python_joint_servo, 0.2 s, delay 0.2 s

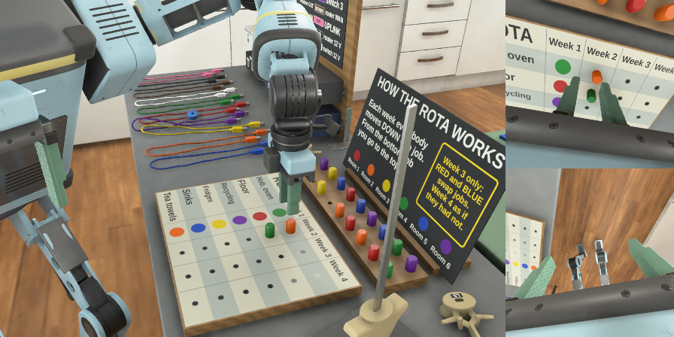R joints 151 27 -94 94 -64 97 -113, 492 -109 1043, 0 0 -100, 0 -100 0, 110. L joints -17 125 32 111 104 -62 102, 475 355 821, 0 0 -100, 87 -49 0, 30. Torso joints 321. Base. Camera 917 -196 1307, -60 62 -51, 72 69 -1
right.servo_j([2.644, 0.477, -1.648, 1.641, -1.115, 1.692, -1.966])
right.gripper.move(0.110)
left.servo_j([-0.291, 2.189, 0.556, 1.942, 1.823, -1.075, 1.778])
left.gripper.move(0.030)
torso.move(0.321)
base.move(0.000, 0.000, 0.000)

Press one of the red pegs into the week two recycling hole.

left.servo_j([-0.285, 2.045, 0.536, 1.705, 1.846, -1.175, 1.446])
